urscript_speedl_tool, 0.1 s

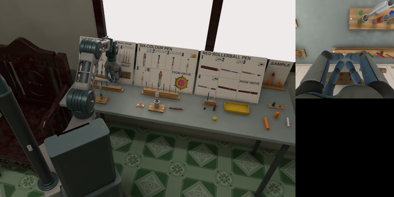R -236 1083 1378, 0 100 -1, -53 1 85, 16, tips 0 -18 158, 18 0 158, 0 18 158, -17 0 158. Base. Camera 1181, 0 68 74, 100 1 0

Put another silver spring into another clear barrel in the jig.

speedl(in_tool([-0.007, 0.001, 0.129, 0.00, 0.00, 0.00]), a=5)
rq_move(232)
set_thumb([0.000, 0.037, 0.004])
set_index([-0.030, 0.000, 0.000])
set_middle([0.000, -0.035, 0.003])
set_ring([0.029, 0.000, 0.000])
set_base([0.000, 0.000, 0.00])
